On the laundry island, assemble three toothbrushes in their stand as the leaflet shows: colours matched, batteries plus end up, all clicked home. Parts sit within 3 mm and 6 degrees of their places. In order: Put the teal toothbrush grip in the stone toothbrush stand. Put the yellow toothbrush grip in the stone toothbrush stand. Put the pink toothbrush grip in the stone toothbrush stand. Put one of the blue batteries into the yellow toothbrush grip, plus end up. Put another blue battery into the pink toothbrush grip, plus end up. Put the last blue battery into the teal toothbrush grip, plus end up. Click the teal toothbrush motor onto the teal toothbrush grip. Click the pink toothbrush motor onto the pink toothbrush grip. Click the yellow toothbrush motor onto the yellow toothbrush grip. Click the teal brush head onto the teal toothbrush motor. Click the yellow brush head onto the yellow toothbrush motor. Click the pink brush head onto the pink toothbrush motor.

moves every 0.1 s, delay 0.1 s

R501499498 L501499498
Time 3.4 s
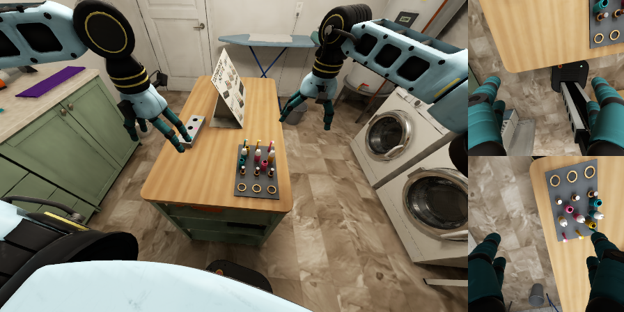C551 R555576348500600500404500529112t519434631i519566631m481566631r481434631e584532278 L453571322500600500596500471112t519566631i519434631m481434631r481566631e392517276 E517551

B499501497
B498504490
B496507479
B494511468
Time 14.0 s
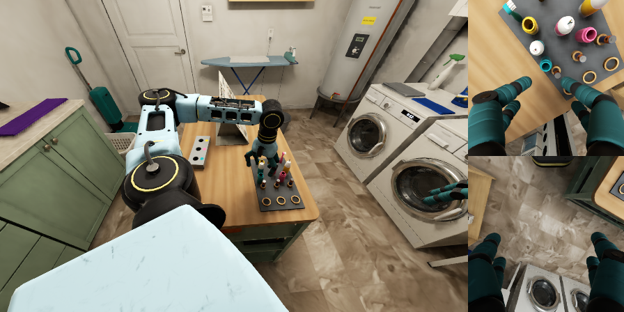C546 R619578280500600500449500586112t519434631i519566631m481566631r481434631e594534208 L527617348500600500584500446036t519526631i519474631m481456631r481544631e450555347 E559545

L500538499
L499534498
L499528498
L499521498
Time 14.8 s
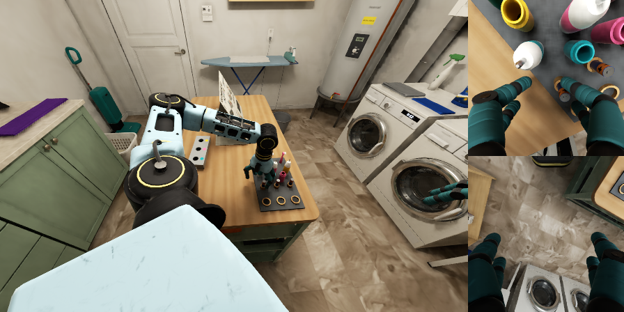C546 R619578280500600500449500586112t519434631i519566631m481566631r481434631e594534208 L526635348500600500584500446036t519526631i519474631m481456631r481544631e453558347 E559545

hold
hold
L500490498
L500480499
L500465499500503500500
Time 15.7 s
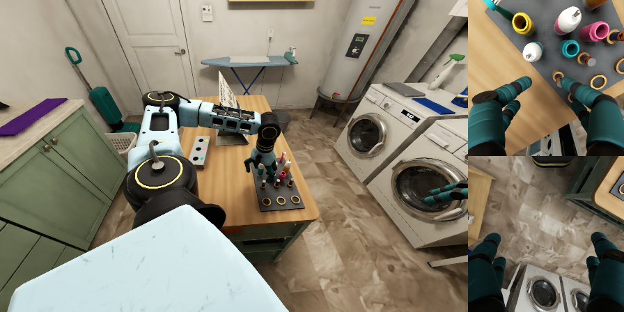C546 R619578280500600500449500586112t519434631i519566631m481566631r481434631e594534208 L527621349501600501578500438036t519526631i519474631m481456631r481544631e450556347 E559545

L502486502500523501500
L502490503500524501500
L502493503500524500500
L503495503500524500500
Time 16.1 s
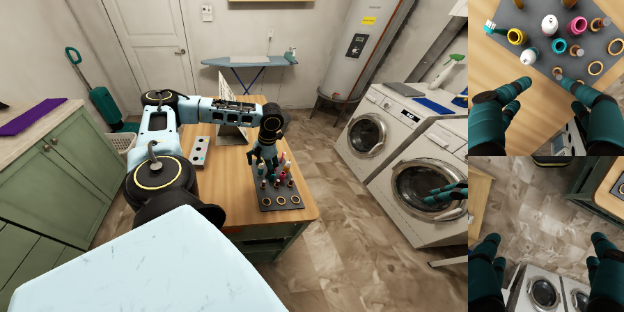C546 R619578280500600500449500586112t519434631i519566631m481566631r481434631e594534208 L528617350500600500559500419036t519526631i519474631m481456631r481544631e451555347 E559545

L503497503500523500500
Re499500502 L503498503500523500500e506497502
L504499503500523500500
L504499503500523500500
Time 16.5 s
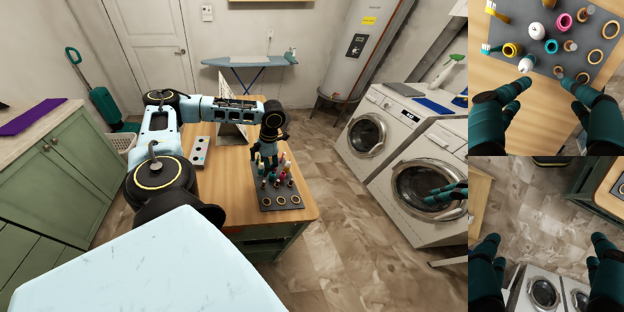C546 R619578280500600500449500586112t519434631i519566631m481566631r481434631e594534208 L529616351500600500535500407036t519526631i519474631m481456631r481544631e452555347 E559545

L504500503500524500500
L504501503500524500500
L504501503500524500500
L505502503501523500500
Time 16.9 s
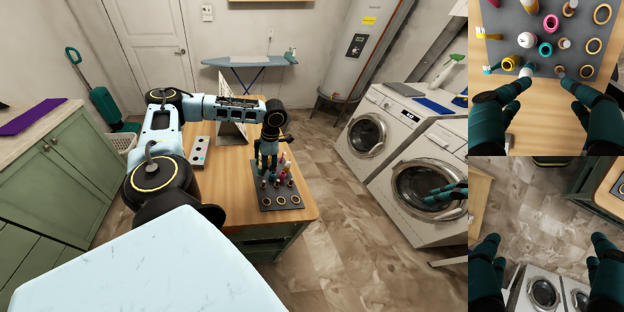C546 R619578280500600500449500586112t519434631i519566631m481566631r481434631e594534208 L530616353500600500509500400036t519526631i519474631m481456631r481544631e454555348 E559545

L505502503501523500500
L505502503500523500500
L505502504500523499500
L506503504500523499500
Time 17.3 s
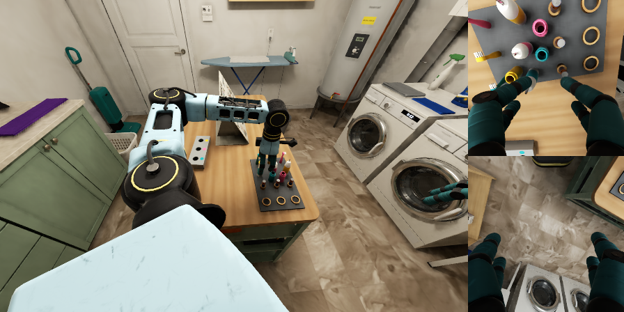C546 R619578280500600500449500586112t519434631i519566631m481566631r481434631e594534208 L532617354500600500482500402036t519526631i519474631m481456631r481544631e456555348 E559545

L506503503500524499500
L506503503500524500500
L506503503500524500500
L507504503501523500500
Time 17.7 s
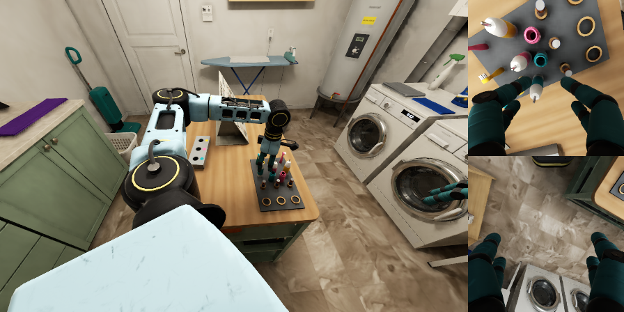C546 R619578280500600500449500586112t519434631i519566631m481566631r481434631e594533208 L534619356500600499456500410036t519526631i519474631m481456631r481544631e458555349 E559545

L507504502501523500500e510498503
L507505502501523500500
L507505503500523500500
L508507502500523500500
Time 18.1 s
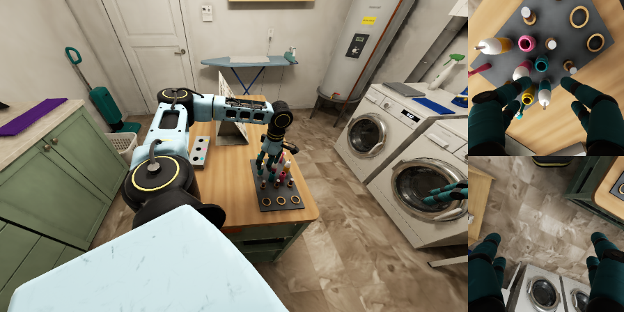C546 R619578280500600500449500586112t519434631i519566631m481566631r481434631e594534208 L537621357500600500434500425036t519526631i519474631m481456631r481544631e461555350 E559545

L507508502500523500500
L507509501500521500500
L506509501500518499500
L504510500500513499500
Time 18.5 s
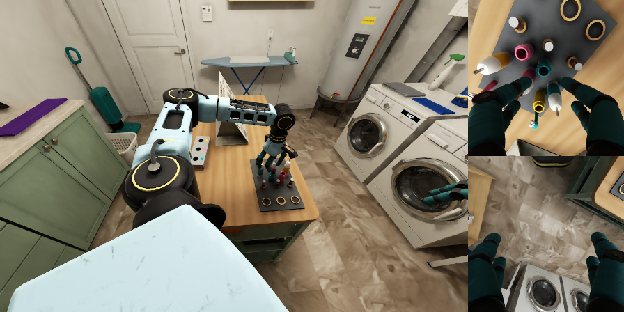C546 R619578280500600500449500586112t519434631i519566631m481566631r481434631e594534208 L539624358500600499417499445036t519526631i519474631m481456631r481544631e464556350 E559545

L503510500501509499500
L501508499501505500500
hold
hold
